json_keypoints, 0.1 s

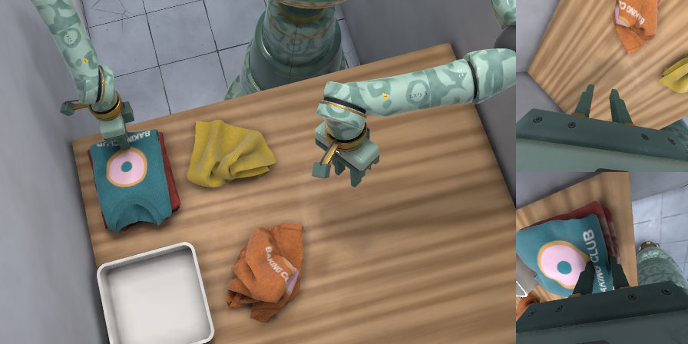R 438 -342 71, 22 10 -97, -87 -44 -24, 29. L 475 164 276, 26 21 -94, -51 -80 -32, 30. Base. Camera 763 60 1302, -24 -6 -97, -20 98 -1
{"right": {"points": [412.4, -353.7, 187.5, 459.3, -331.5, 76.6, 417.2, -352.7, 65.2]}, "left": {"points": [443.6, 138.6, 388.7, 462.3, 143.6, 267.7, 487.7, 183.5, 283.6]}, "base": [0.0, 0.0, 0.000]}

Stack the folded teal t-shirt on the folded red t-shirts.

{"right": {"points": [400.2, -359.4, 188.1, 443.4, -338.9, 75.4, 401.0, -360.3, 65.7]}, "left": {"points": [443.4, 138.6, 388.8, 462.2, 143.6, 267.8, 487.5, 183.5, 283.6]}, "base": [0.0, 0.3, 0.000]}
